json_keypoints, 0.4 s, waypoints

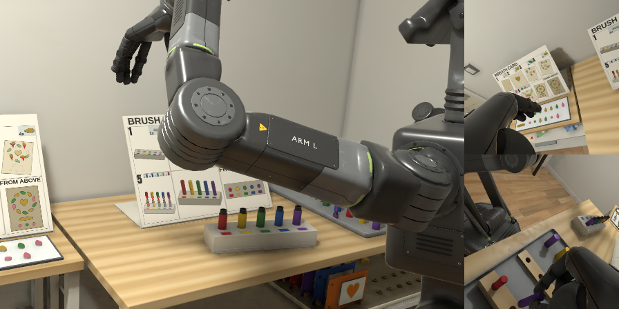R 252 -584 97, 0 0 -100, 1 100 0, 1, tips 15 34 124, 17 56 126, 7 44 68, -10 40 60, -21 39 54. L 498 280 418, 0 0 -100, -100 0 0, 96, tips 15 12 123, 21 -106 124, 4 -106 125, -13 -107 122, -28 -104 102. Base. Camera -176 999 543, 55 -80 -25, -81 -58 8
{"right": {"points": [251.7, -583.8, 217.5, 251.7, -594.3, 97.5, 252.0, -573.8, 97.5], "thumb": [15.1, 34.5, 124.1], "index": [16.9, 56.1, 125.6], "middle": [6.7, 44.0, 67.6], "ring": [-9.6, 40.1, 59.7], "little": [-20.8, 39.1, 53.9]}, "left": {"points": [498.0, 279.8, 538.4, 439.9, 280.1, 418.5, 555.9, 280.1, 418.4], "thumb": [15.0, 12.0, 123.1], "index": [21.1, -105.7, 124.2], "middle": [4.0, -106.2, 125.3], "ring": [-12.6, -106.9, 121.5], "little": [-28.2, -104.4, 102.2]}, "base": [0.0, 0.0, 0.000]}

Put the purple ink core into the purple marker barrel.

{"right": {"points": [283.0, -499.6, 246.7, 283.1, -508.7, 126.6, 283.3, -488.5, 126.8], "thumb": [16.1, 46.9, 119.8], "index": [18.2, 42.6, 120.4], "middle": [6.7, 44.0, 64.1], "ring": [-9.5, 41.1, 57.3], "little": [-20.7, 39.6, 52.1]}, "left": {"points": [498.3, 280.1, 538.3, 439.9, 280.3, 418.5, 555.9, 280.3, 418.2]}, "base": [0.1, 0.0, 0.000]}
